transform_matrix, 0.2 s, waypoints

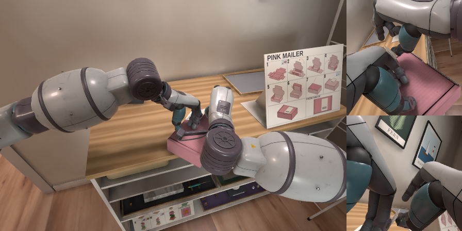R 719 -103 154, 79 -4 -61, 58 -27 77, 17, tips 21 31 153, 23 83 155, 9 54 93. L 655 -13 86, -6 -10 -99, -69 73 -3, 36, tips 27 -30 154, 30 -86 154, 6 -86 154. Base. Head 4 41. Camera 227 6 512, 75 5 -65, 7 -100 0
right matrix: 0.193 0.577 0.793 0.719 0.962 -0.269 -0.038 -0.103 0.192 0.771 -0.607 0.154; gripper: 0.017; thumb: 0.021 0.031 0.153; index: 0.023 0.083 0.155; middle: 0.009 0.054 0.093
left matrix: -0.723 -0.688 -0.063 0.655 -0.681 0.725 -0.098 -0.013 0.113 -0.028 -0.993 0.086; gripper: 0.036; thumb: 0.027 -0.030 0.154; index: 0.030 -0.086 0.154; middle: 0.006 -0.086 0.154
base: 0.000 0.000 0.000
head: 0.071 0.715

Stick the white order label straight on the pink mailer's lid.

right matrix: 0.186 0.582 0.791 0.720 0.964 -0.266 -0.031 -0.102 0.192 0.768 -0.611 0.154; thumb: 0.021 0.030 0.153; index: 0.023 0.082 0.155
left matrix: -0.726 -0.686 -0.054 0.658 -0.679 0.727 -0.102 -0.011 0.109 -0.037 -0.993 0.075; gripper: 0.038; thumb: 0.014 -0.028 0.154; index: 0.029 -0.086 0.154; middle: 0.006 -0.087 0.154
head: 0.087 0.715
